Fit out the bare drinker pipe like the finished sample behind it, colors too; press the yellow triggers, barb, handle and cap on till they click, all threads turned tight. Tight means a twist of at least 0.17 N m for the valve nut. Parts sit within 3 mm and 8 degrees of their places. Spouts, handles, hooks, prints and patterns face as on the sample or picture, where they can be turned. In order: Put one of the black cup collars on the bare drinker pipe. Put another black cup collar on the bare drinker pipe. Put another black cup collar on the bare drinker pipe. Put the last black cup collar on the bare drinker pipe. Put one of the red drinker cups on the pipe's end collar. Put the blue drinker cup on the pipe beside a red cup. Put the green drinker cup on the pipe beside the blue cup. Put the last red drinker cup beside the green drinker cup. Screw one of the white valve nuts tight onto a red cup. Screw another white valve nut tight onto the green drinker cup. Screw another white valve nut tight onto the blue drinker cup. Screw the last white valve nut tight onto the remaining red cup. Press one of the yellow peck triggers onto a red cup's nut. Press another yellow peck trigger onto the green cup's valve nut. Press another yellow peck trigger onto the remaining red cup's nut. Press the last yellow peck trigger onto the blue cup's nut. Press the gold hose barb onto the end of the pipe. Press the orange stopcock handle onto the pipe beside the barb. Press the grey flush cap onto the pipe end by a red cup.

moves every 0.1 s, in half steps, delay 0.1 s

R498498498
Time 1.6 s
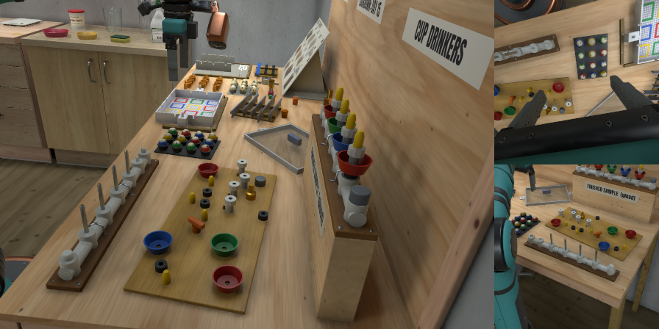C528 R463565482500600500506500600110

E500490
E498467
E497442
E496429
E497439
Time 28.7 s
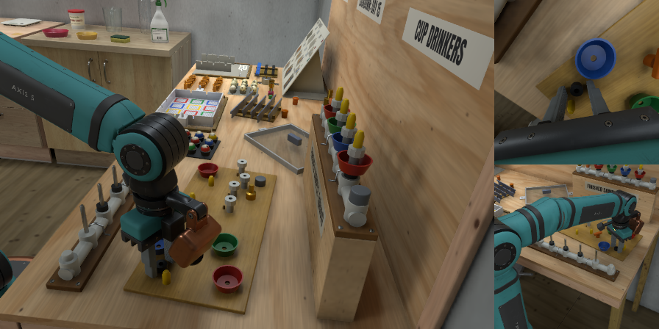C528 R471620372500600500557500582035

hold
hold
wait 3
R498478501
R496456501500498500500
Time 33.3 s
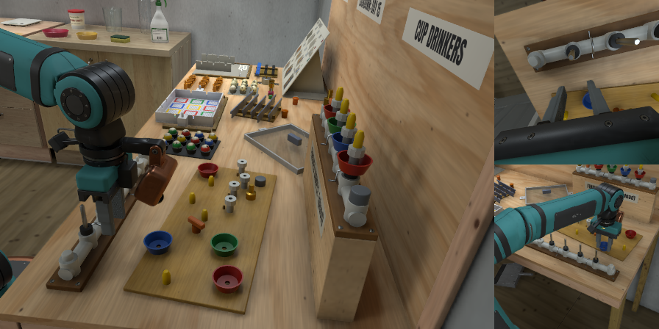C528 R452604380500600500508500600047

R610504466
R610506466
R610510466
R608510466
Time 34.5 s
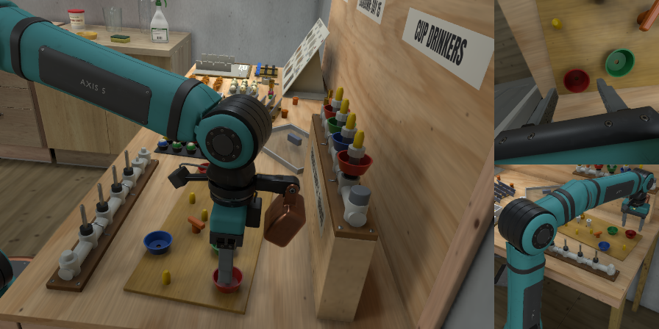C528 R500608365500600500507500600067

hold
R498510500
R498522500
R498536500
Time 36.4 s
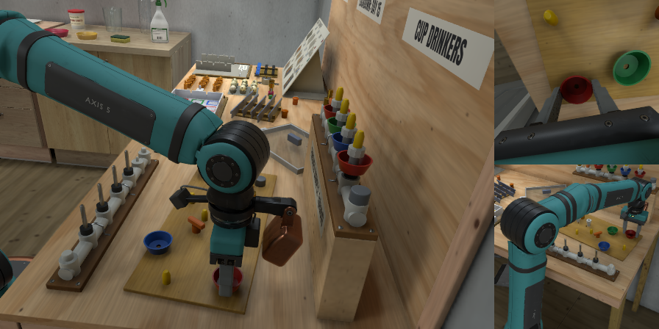C528 R501617365500600500507500600051

R445424518
R418426528
R400434533
R390446536
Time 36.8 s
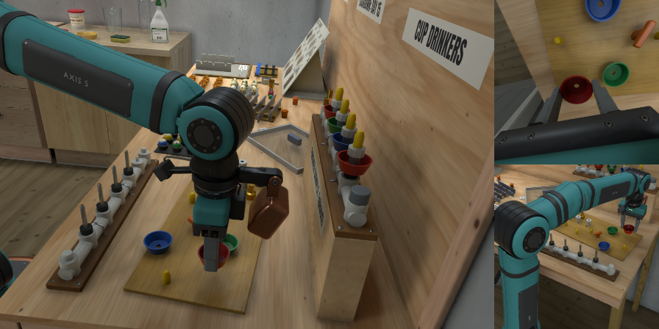C528 R492605368500600500507500600051

R387456538
R384462537
R382466537
R380470535
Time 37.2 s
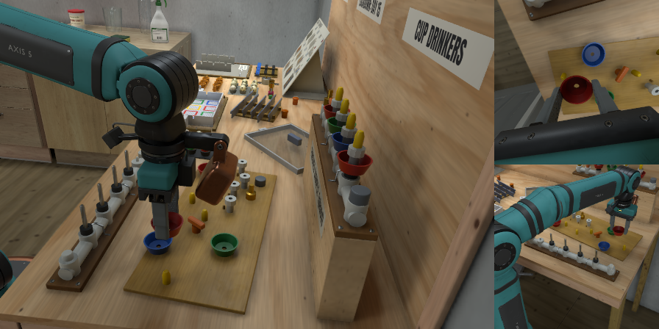C528 R472597374500600500507500600051

R380476535
R380482531
R388488526
R407492519
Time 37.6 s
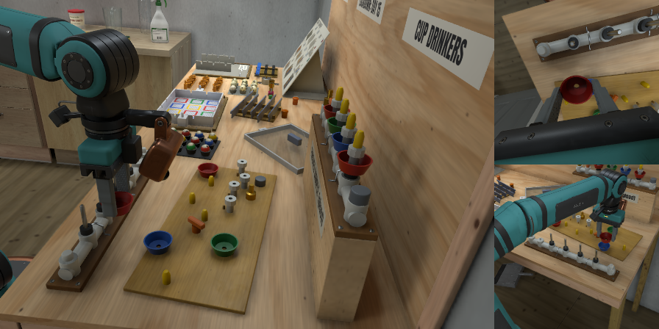C528 R450592380500600500507500600051

R433496513
R464498507
R484500503
R496498500500500500500
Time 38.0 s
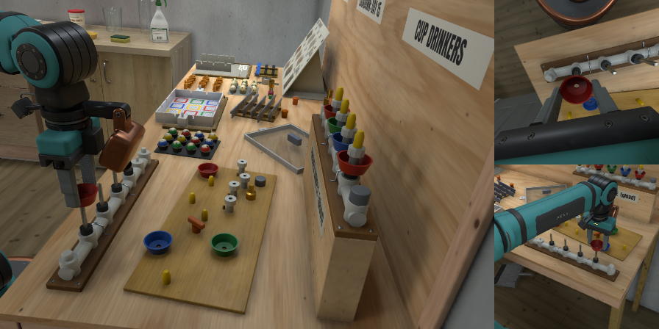C528 R437592383500600500507500600051

R498498500
hold
R498500500
R498506500
R496516500
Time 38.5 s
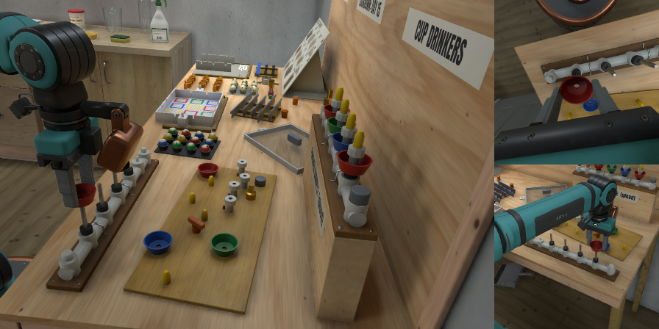C528 R436592383500600500508500600051

R496526500
R498532500
R498544500
R498552500
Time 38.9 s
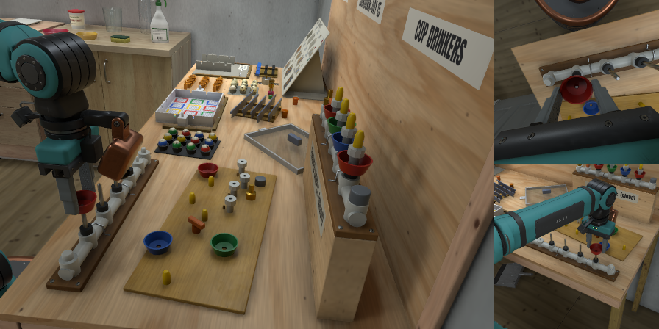C528 R436596383500600500508500600051

R498546500
R498534500500500500511
R498516500
R498506500
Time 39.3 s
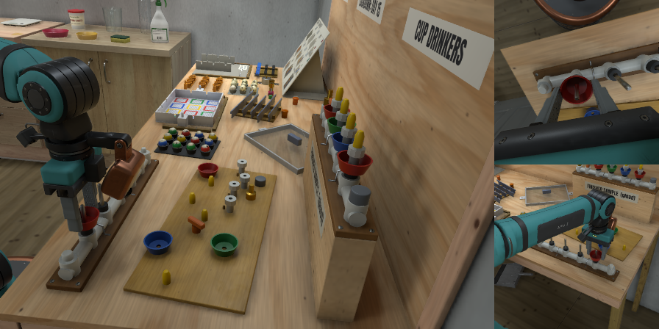C528 R436605383500600500508500600051

hold
hold
hold
R502484500
R510472499
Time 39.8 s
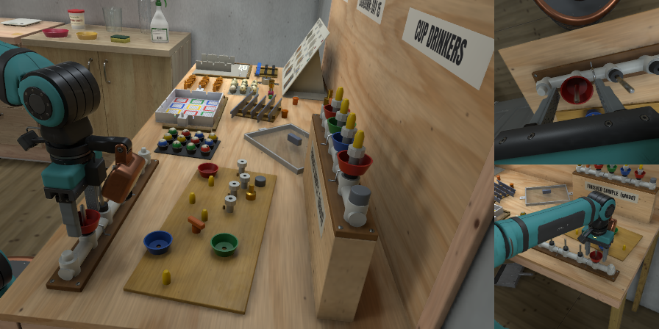C528 R436606383500600500508500600062

R538468499
R568476501500500500505
R594494503
R601512507
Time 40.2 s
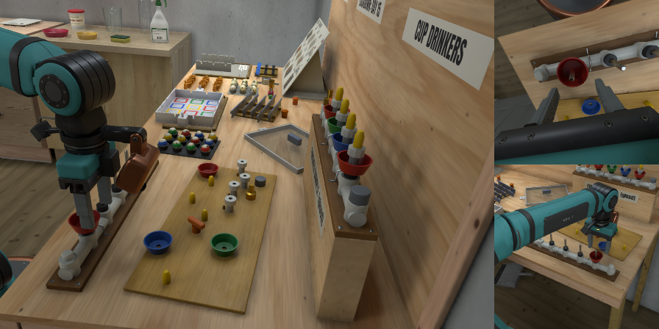C528 R445601383500600500508500600062

R597528511
R587536514
R569532511
R549522506
